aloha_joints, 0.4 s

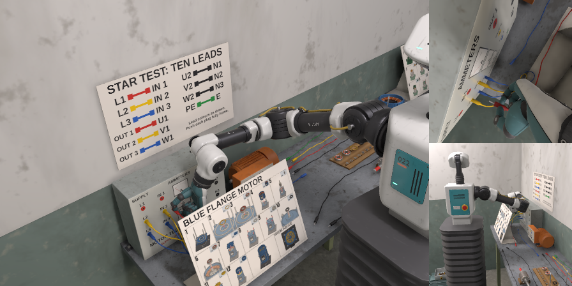R joints 4 68 96 -124 70 11, 478 -480 203, 90 -14 -41, -42 -7 -90, 0, tips 18 38 106, 19 57 107, 7 46 62, -10 43 55, -22 42 50. Torso joints 448. Base. Camera 758 417 1004, -38 -77 -52, -87 49 -9
[0.075, 1.184, 1.677, -2.168, 1.220, 0.192, 0.00, 0.018, 0.038, 0.106, 0.019, 0.057, 0.107, 0.007, 0.046, 0.062, -0.010, 0.043, 0.055, -0.022, 0.042, 0.050, 0.448, 0.000, 0.000, 0.000]

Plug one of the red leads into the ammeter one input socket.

[0.088, 1.183, 1.646, -2.157, 1.226, 0.169, 0.00, 0.017, 0.045, 0.103, 0.021, 0.047, 0.100, 0.007, 0.045, 0.062, -0.010, 0.043, 0.056, -0.022, 0.043, 0.050, 0.448, 0.000, 0.000, 0.000]
